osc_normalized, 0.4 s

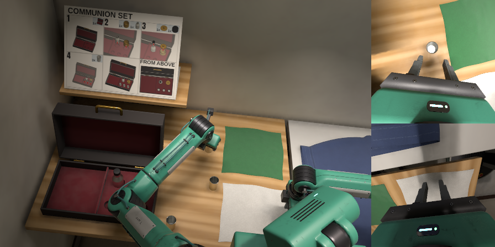R 459 -90 57, 0 1 -100, -100 0 0, 30. L 703 221 86, 38 -17 -91, -40 -92 0, 53. Base. Camera -321 285 1355, 66 2 -75, 9 -99 6

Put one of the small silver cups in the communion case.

[0.000, 0.000, 0.000, 0.000, 0.000, 0.000, 0.46, 0.022, -0.016, -0.018, 0.004, 0.016, -0.021, 0.03, 0.000, 0.000, 0.000]
